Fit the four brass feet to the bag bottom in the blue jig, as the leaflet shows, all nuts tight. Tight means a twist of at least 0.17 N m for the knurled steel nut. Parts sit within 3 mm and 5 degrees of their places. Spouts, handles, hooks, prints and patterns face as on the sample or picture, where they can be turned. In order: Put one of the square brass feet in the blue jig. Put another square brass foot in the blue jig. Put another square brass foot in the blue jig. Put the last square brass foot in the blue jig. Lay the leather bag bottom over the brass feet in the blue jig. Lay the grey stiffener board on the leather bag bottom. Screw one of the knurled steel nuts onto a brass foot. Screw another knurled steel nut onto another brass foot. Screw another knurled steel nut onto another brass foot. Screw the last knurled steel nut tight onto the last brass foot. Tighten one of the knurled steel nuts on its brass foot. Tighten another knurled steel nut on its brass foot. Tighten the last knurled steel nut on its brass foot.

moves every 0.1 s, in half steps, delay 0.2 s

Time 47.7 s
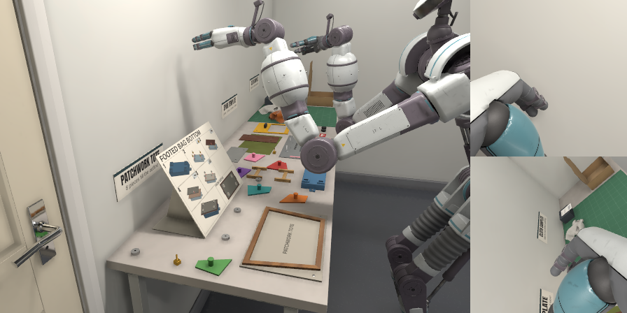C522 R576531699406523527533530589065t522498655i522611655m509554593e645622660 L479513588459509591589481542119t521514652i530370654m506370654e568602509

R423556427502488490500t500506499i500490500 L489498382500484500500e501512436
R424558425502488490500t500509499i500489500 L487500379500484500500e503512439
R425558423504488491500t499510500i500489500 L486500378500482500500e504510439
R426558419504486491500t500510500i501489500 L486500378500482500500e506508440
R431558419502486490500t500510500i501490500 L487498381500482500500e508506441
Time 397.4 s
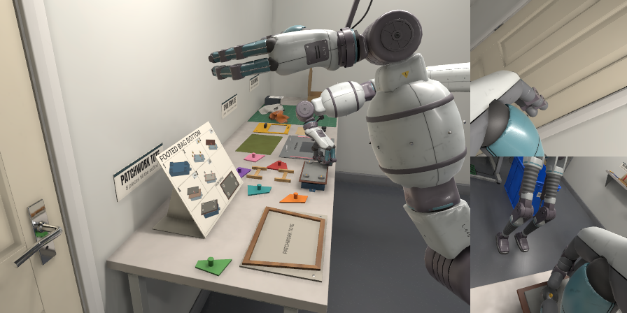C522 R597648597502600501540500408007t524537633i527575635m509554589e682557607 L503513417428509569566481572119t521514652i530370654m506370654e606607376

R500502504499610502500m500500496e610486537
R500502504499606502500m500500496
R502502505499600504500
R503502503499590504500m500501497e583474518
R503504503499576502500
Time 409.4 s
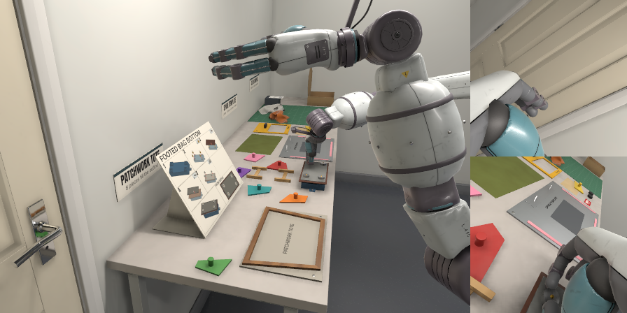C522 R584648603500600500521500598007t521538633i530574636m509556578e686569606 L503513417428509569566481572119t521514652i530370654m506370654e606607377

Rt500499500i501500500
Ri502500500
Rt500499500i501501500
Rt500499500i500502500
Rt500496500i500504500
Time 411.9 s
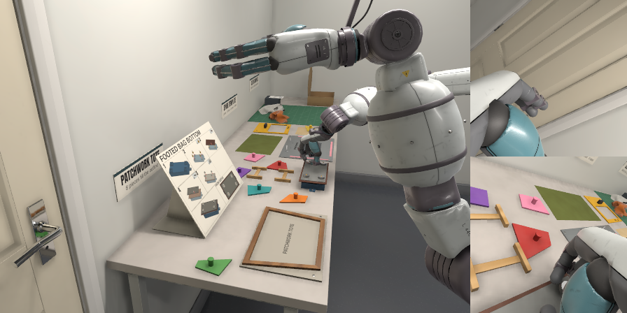C522 R579642588501600500458500591019t524531633i526586635m509554593e693564610 L503513417428509569566481572119t521514652i530370654m506370654e606607376

R481500443500456500500
R482500448498458499500
R485500457497460501500e503490503
R489502468497462501500
R494508483499462502500
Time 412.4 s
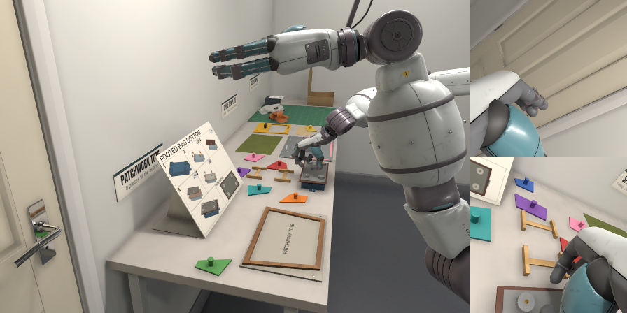C522 R574642572501600501426500568019t524531633i526586635m509554593e693564610 L503513417428509569566481572119t521514652i530370654m506370654e606607376

R497516490499464502500
R499522497497466501500
R498524499498468499500
R499522502498470499500
R499516502499474502500e509492506
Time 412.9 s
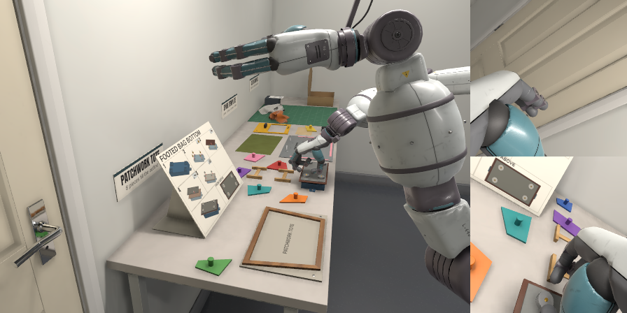C522 R572645567500600500408500539019t524531633i526586635m509554593e695563611 L504513417428509569566481572119t521514652i530370654m506370654e607607376

R499508502499484502500
hold
hold
hold
Rt500501500i500499500
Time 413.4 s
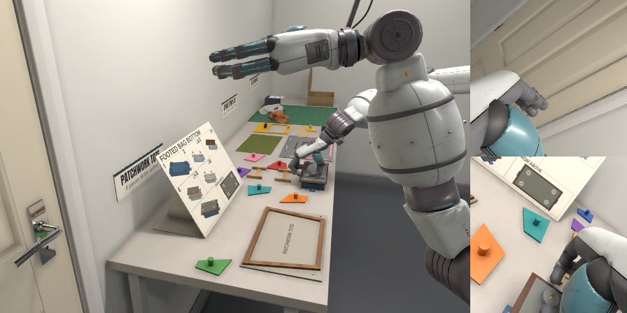C522 R572648567500600500402500522019t524531633i526586635m509554593e697561612 L504513417428509569566481572119t521514652i530370654m506370654e606607376

R502502501t500504500i500495500
R502502501500500500500
Rt500504500i501495500
Ri501495500
Ri500495500
Rt499503500i500495500
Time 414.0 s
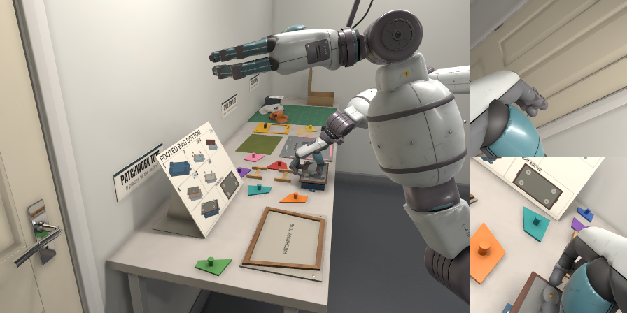C522 R573648567501600500402501522013t525534633i526581635m509554593e697561612 L504513417428509569566481572119t521514652i530370654m506370654e606607376

Rt500503500i500501500
Rt500502499i500497499
R500502500500502500500t501509496i502490495m500500497
R499502502500508500500t502516493i503483492m500499496
R500502500500514500500t502518492i503482491m500500496
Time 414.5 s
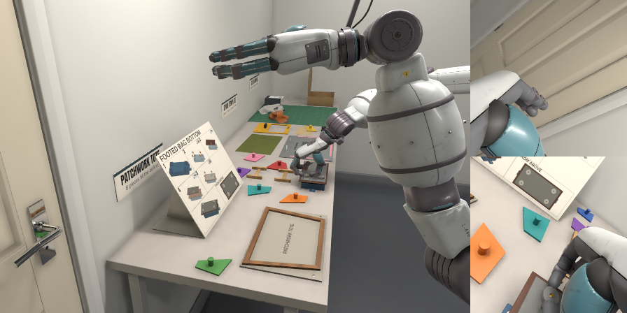C522 R573649567501600500402501522009t524536633i526577635m509554593e697561612 L504513417428509569566481572119t521514652i530370654m506370654e606607377

R500502500500524500500t503519491i504481490m500500496
R502502501500534500500t503520491m500500496
R502504501500546500500m500500496
R501504498500554500500m500500496e466518482
R501504498501558498500
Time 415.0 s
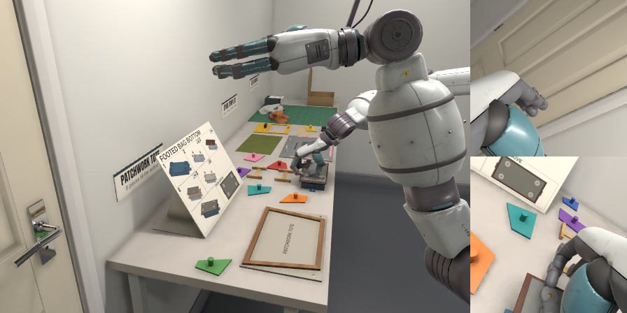C522 R573648568500600499409501542007t524537633i532575635m509554586e696563612 L504513417428509569566481572119t521514652i530370654m506370654e606607377

R501504498503560499500t506519491m500500496
R501504498503560499500
R500504500501556498500e454520475
R500506500501536498500t510518491i498482489m500502498
hold
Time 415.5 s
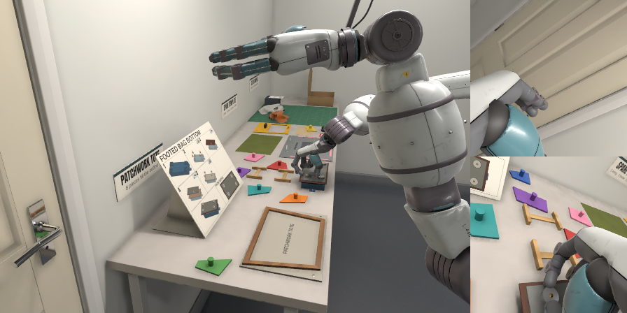C522 R573648567500600500442500581005t519539633i533574635m509554580e686569606 L504513417428509569566481572119t521514652i530370654m506370654e607607376

hold
R502506501t509520491i504482490
R502506501500504500500
R500506500500518500500
R497506497500530500500
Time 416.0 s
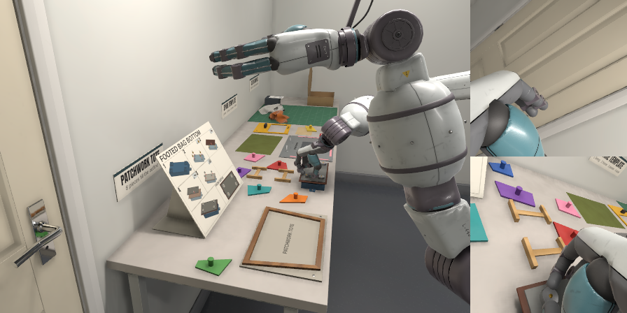C522 R573648567500600500451500587008t523537633i530574635m509556578e682570604 L504513417428509569566481572119t521514652i530370654m506370654e606607376

R495506496501534498500i498482489
R495506496501532498500
R494506498500522500500t508520491i496482488e477502487
Ri492483488
hold
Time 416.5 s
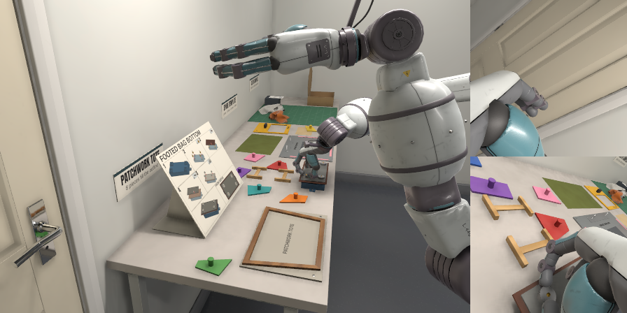C522 R574648567500600500474500597006t522538633i539572635m509556578e678573601 L504513417428509569566481572119t521514652i530370654m506370654e606607377

Rt511520490i503483490
R501506498501502498500
R501506498501516498500
R499506497501532498500
R499506497500538500500
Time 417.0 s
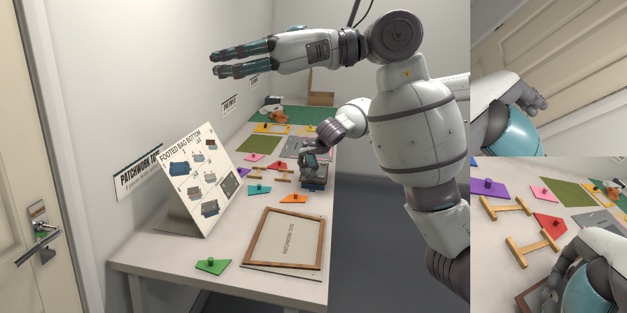C522 R573648567500600500476500597008t523537633i528574635m509556578e676573601 L504513417428509569566481572119t521514652i530370654m506370654e606607376

R499506497500534500500
R498506499501522498500
hold
hold
hold
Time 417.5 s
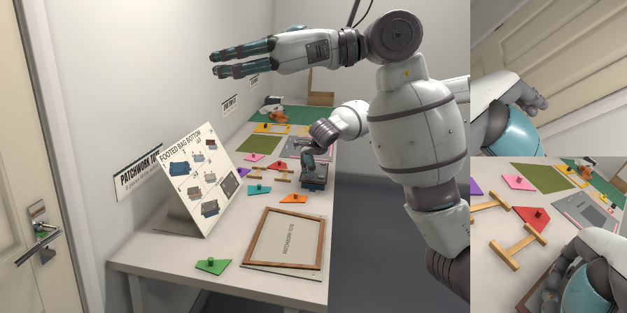C522 R573648567500600500500500600008t523537633i528574636m509556578e672576596 L504513417428509569566481572119t521514652i530370654m506370654e606607377

R498506499500518500500t510520491
R498506499500532500500
R498506499499538497500
R498506499499536497500e475512477
R498506499501524498500
hold
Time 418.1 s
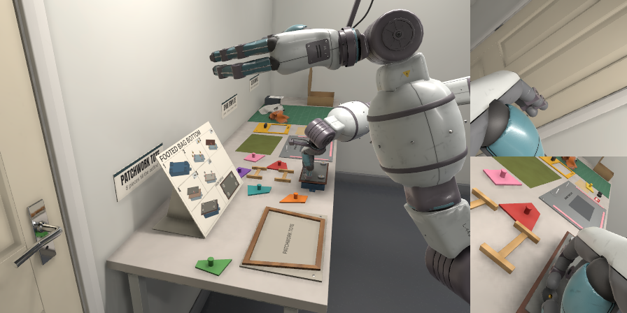C522 R573648567500600500516500599008t523537633i528575636m509556578e669579593 L504513417428509569566481572119t521514652i530370654m506370654e606607376

hold
R498506499500504500500t508516494i501486493
Rt503505498i500495498
Rt500499500i500501500
hold
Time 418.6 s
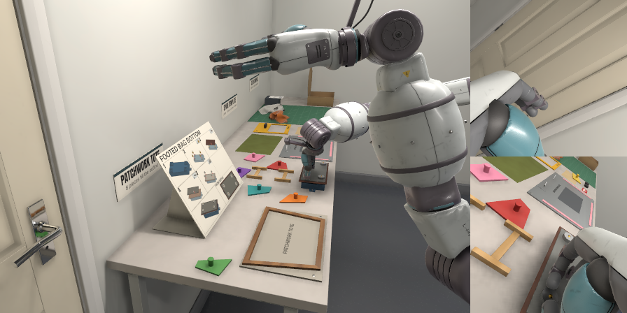C522 R573648567500600501526499597008t523537633i528575636m509556578e666579592 L504513417428509569566481572119t521514652i530370654m506370654e606607376

R500506500t500499500i500501500
Rt500498500i500501500
Rt500496500i500503500
Rt501492502i499510500m500499504
Rt502492501i498509500m500498509
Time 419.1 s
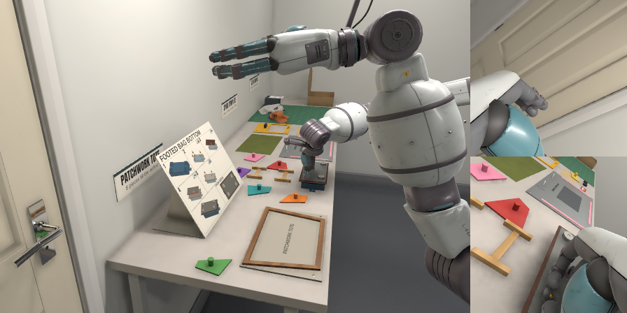C522 R573648567500600501527499596010t522536632i528576636m509556578e666579591 L503513417428509569566481572119t521514652i530370654m506370654e606607376

Rt502497500m500498509
Rt501501500m500499508
Rt500503500i499500500m500500505
R500498500500498500500m500501504
R500484500500494500500
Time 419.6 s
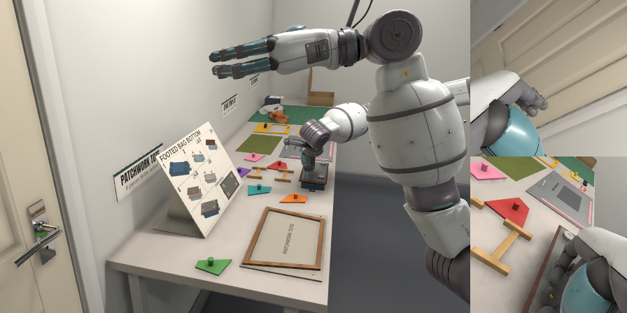C522 R573648567500600501527499596021t524529633i526586636m509554589e666580591 L503513417428509569566481572119t521514652i530370654m506370654e606607376

R500472500500484500500
R499468502500468500500
R502478501500454500500
R509488499500448500500e543470538
R519496497500446500500e550470541
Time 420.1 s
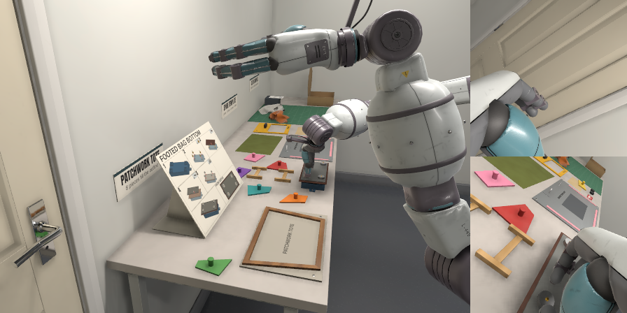C522 R573644567500600501515499599020t524530633i525586636m509555593e668577594 L503513417428509569566481572119t521514652i530370654m506370654e606607376

R528500494497444501500e560474543
R536500491497444501500e567478542
R540500490497446501500e571480539
R539500489498446499500e570478536
R536502491500446500500e569478533
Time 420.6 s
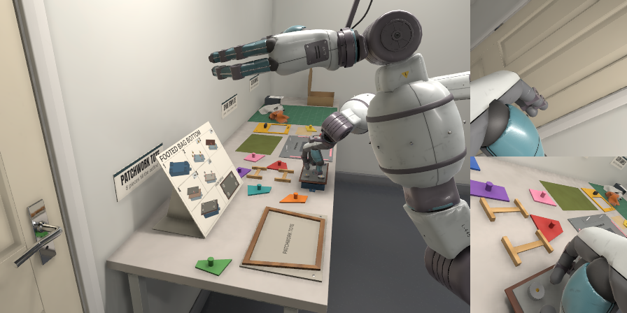C522 R578643566500600501467499594019t524530633i525586636m509555593e681570604 L503513417428509569566481572119t521514652i530370654m506370654e606607376

R529502492499446502500e567476531
R519508495497446501500
R510514497497446501500
R502520501497446501500
R499524502497446501500
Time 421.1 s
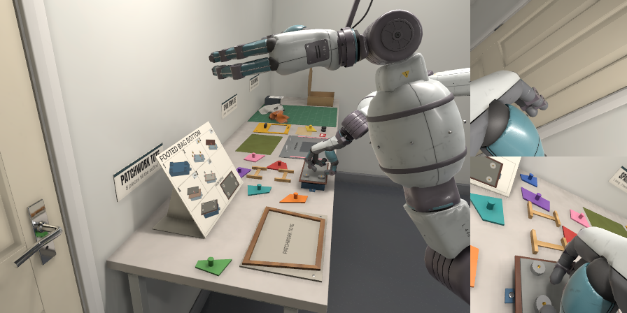C522 R587643563500600501426500567019t524530633i525586636m509555593e698564612 L503513417428509569566481572119t521514652i530370654m506370654e606607376

R499522502498450499500e531486510
R499516502498456499500e520484508
R497508501497474501500e513488505
R499506502497490501500
hold
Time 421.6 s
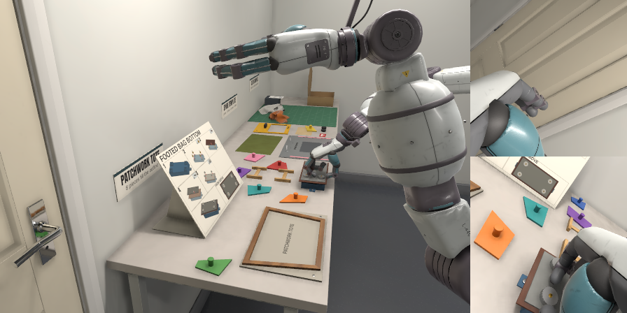C522 R587648563501600501404501527019t524530633i525585636m509555593e706561615 L504513417428509569566481572119t521514652i530370654m506370654e606607376

hold
Rt500501500i500498500
R500504500499502497500t500504500i501495500
Rt500504500i501495500
Rt500504500i501494500
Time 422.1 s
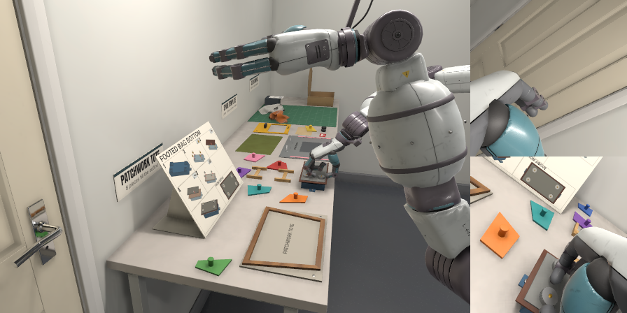C522 R587648563500600500403500523019t524531633i525585635m509555593e708560615 L504513417428509569566481572119t521514652i530370654m506370654e607607376

Ri501495500
Rt500502500i500495500
Rt500502500i500495500
Rt500498500i500498500
Rt500505498i501494497m500500499
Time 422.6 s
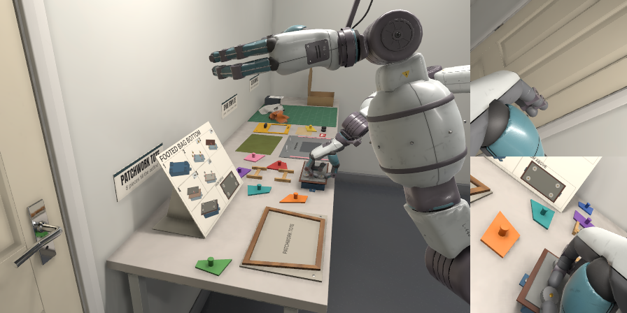C522 R587649563501600500403501523010t524536633i526577636m509555593e707561615 L503513417428509569566481572119t521514652i530370654m506370654e607607376

R500502500t501513494i502488493m500499496
R500502500500506500500t502519491i503483490
R500500500500514500500m500500496
R502502501500526500500t503520491i504481490m500500496
R502502501500536500500m500500496
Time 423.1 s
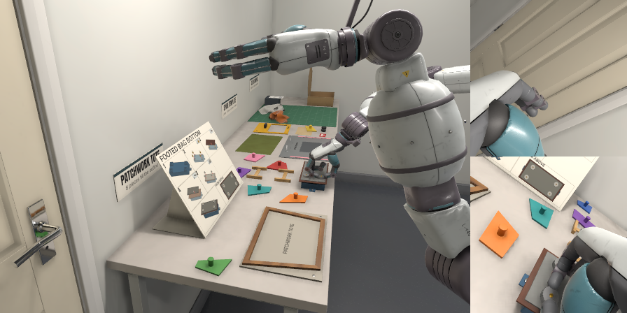C522 R587649563501600500403501526007t524537633i527575635m509554589e707561615 L504513417428509569566481572119t521514652i530370654m506370654e606607376

R502502501501546498500m500500496
R502504501501554498500m500500496e462518487
R504504500501558498500
R504506500503560499500m500500497
R504506500503560499500
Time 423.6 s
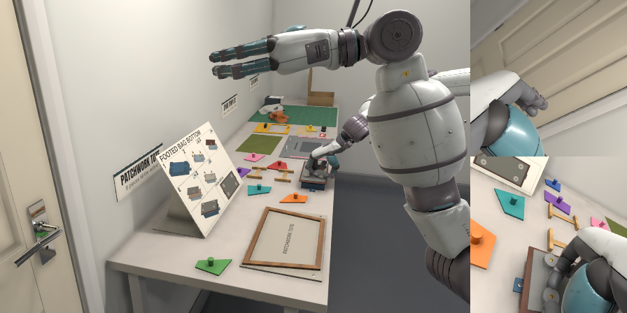C522 R587648563501600499420501560007t522538633i527575635m509554582e701565613 L503513417428509569566481572119t521514652i530370654m506370654e606607376

R504506500501556498500m500501498
R504506500501538498500e465514484
hold
hold
hold
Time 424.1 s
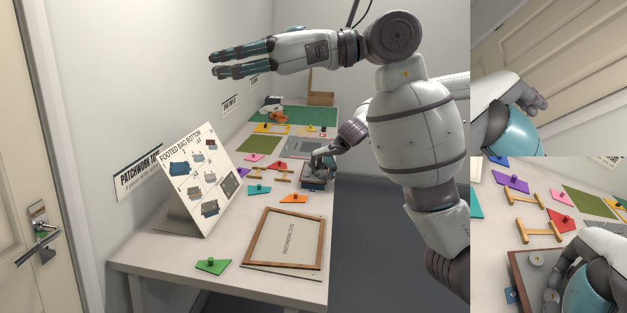C522 R587648563500600500451500587007t520538633i527575635m509555579e691571608 L503513417428510569566481572119t521514652i530370654m506370654e606607376

R504506500501518498500
R504506500500532500500
R504506500500538500500
R504506500499534497500t508519491m500501499
R504506500499522497500
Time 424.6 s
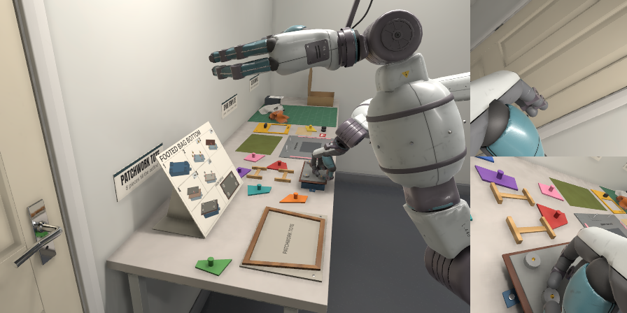C522 R587648563500600500464500593007t520538633i527575636m509555579e688572606 L503513417428510569566481572119t521514652i530370654m506370654e606607376

R504506500501510498500
hold
hold
R504506500500518500500t510520491e487504490
R505506498500534500500
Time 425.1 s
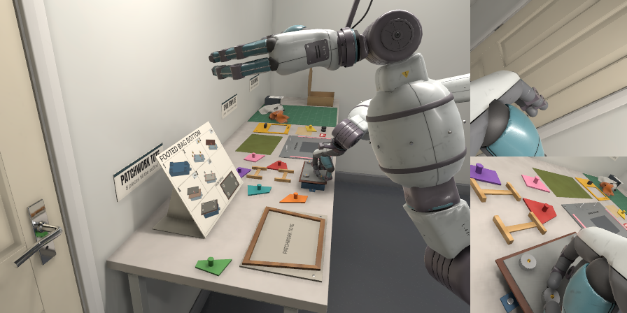C522 R587648563500600500475500597008t520538633i528575636m509556578e685574604 L503513417428509569566481572119t521514652i530370654m506370654e606607376

R505506498501540498500
R505508498499536497500
R503506497499522497500
hold
R503506499500504500500
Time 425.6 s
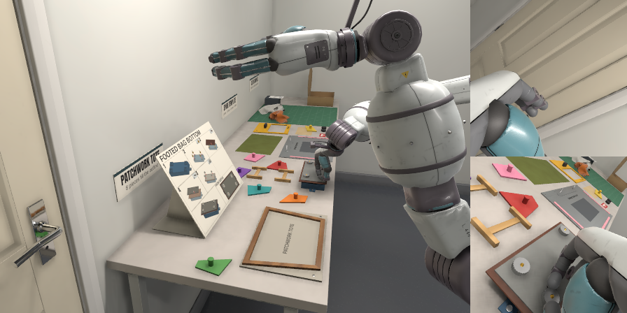C522 R587648563500600500500500600008t520538633i528575636m509556578e680577601 L503513417428510569566481572119t521514652i530370654m506370654e607607376

hold
hold
R503508497501518498500
R503508497501534498500t511520490e477512482
R503508497501540498500e470502484
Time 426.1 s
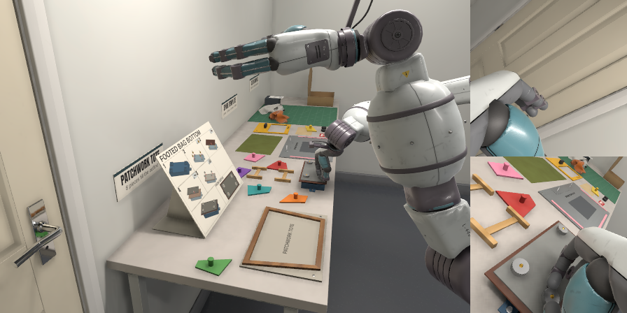C522 R587648563500600500502500600008t520538633i528575636m509556578e680578600 L503513417428509569566481572119t521514652i530370654m506370654e607607376

R503506497500536500500e471492486
R503506497498524499500
hold
hold
R503506497501504498500
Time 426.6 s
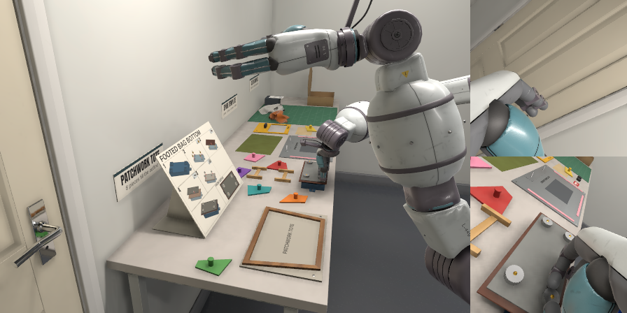C522 R587648563500600500526500596008t520537633i528575636m509556578e674577597 L503513417428509569566481572119t521514652i530370654m506370654e607607376

Rt512521490i502482490
hold
Rt509516493i503486493
Rt503506498i501495498
Rt499500500i501500500
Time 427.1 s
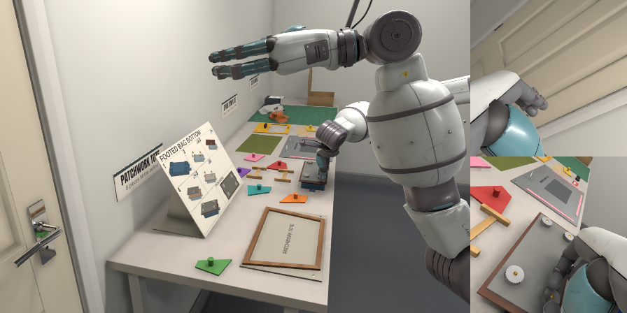C522 R587648563501600501527499596008t520537633i526575636m509556578e674577597 L503513417428510569566481572119t521514652i530370654m506370654e607607376

Rt499499500i500501500
Rt500498500i500501500
Rt500498500i500501500
Rt500496500i500503500
Rt501494500i499509499m500499504
Rt503492501i498513499m500498509
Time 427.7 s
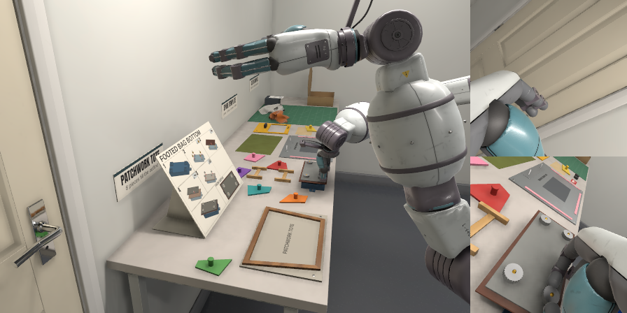C522 R588649562501600500528499596011t520535633i527577636m509556578e674578597 L503513417428509569566481572119t521514652i530370654m506370654e607607376

Rt503491501i497512499m500498509
Rt502492504i498508502m500500507
Rt501496502m500500505
Rm500500504
Rt501500499
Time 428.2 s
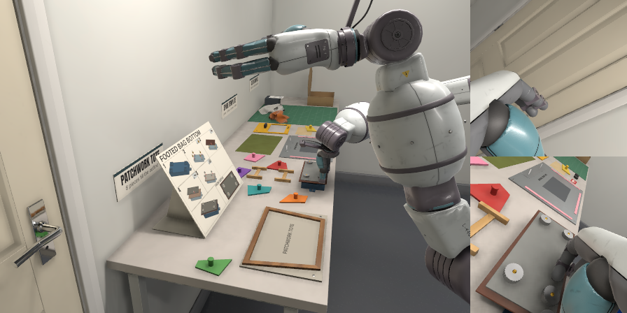C522 R588649562501600500528499596029t523524635i525592635m509554588e674578597 L503513417428509569566481572119t521514652i530370654m506370654e607607376

R500502500t501500499
R500488500i499502501e495478507
R502474501499498502500e494460515
R510460508500494504500e512456524
R525458518501488509500i500499499e540466535
R543450532503476520500m500500501e584460554
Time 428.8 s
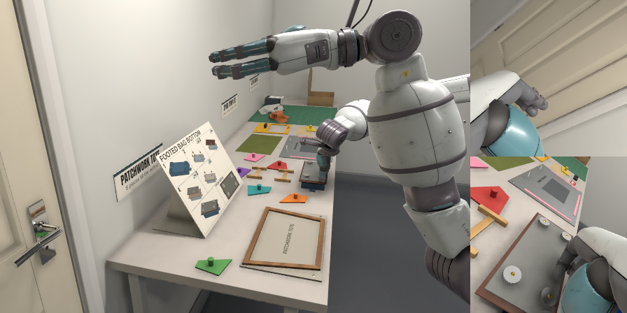C522 R588646562500600501528499596031t524523635i524594637m509554592e673574598 L503513417428509569566481572119t521514652i530370654m506370654e606607377

R560448543502466529500
R568440550501460535500
R568440550499460534500
R565444549498460533500
R559448547494462532500
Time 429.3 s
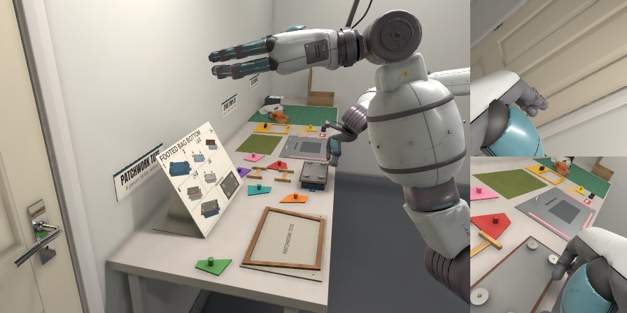C522 R598633571481598500505501600031t524523635i524593636m509554593e697563612 L503513417428509569567481572119t521514652i530370654m506370654e606607376

R557452546492462531500
R557452546491462533500
R555458545492466531500
R549474539492474525500
R534490528494482515500
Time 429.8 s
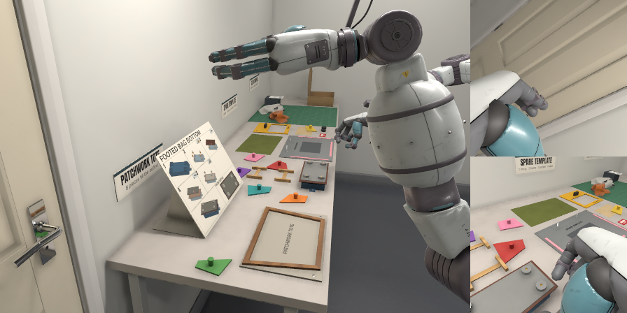C522 R613619582457589485470502595031t524523635i524593636m509554593e743547619 L503513417428509569567481572119t521514652i530370654m506370654e606607376

R515500517495490507500
hold
hold
hold
hold
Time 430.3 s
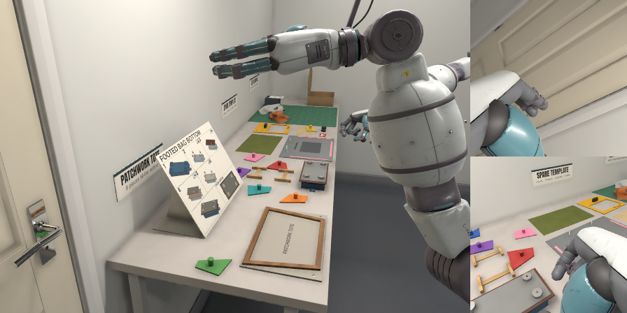C522 R620615587449582474456501590031t524523635i524593636m509554593e762538616 L503513417428509569566481572119t521514652i530370654m506370654e606607376

hold
R502500501
hold
hold
hold
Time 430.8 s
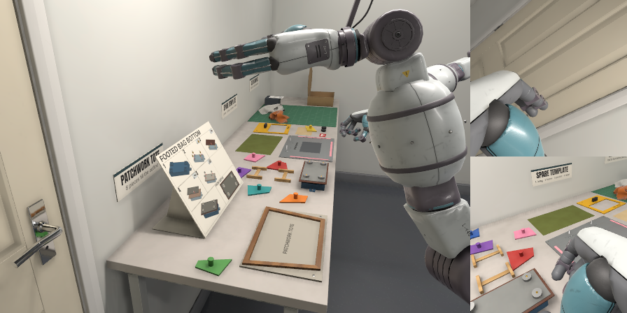C522 R620615587449582474457501590031t524523635i524593636m509554593e762538616 L504513417428509569566481572119t521514652i530370654m506370654e606607376

hold
hold
hold
hold
hold
